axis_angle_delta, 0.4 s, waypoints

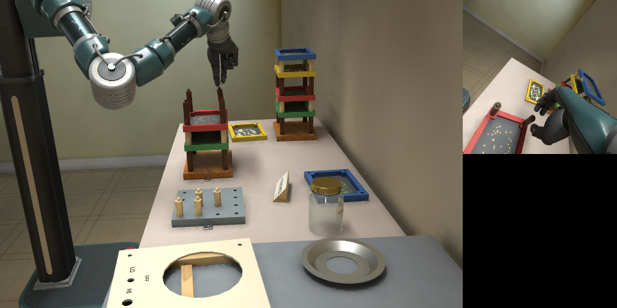R 472 -77 237, 0 0 -100, 25 97 0, 24, tips 15 27 124, 24 66 125, 6 66 125, -10 40 66, -22 39 59. Base. Camera 414 -1373 469, 6 94 -33, 100 -8 -4

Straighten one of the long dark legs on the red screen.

position: -0.1 0.2 -1.3; rotation: 0.58 -0.77 -0.26 0.1; gripper: 2.3; thumb: 0.0 0.2 0.0; index: 0.0 -0.1 0.0; middle: 0.0 0.0 0.0; ring: 0.0 0.0 -0.1; little: 0.0 0.0 -0.1
base: 0.0 0.0 0.0
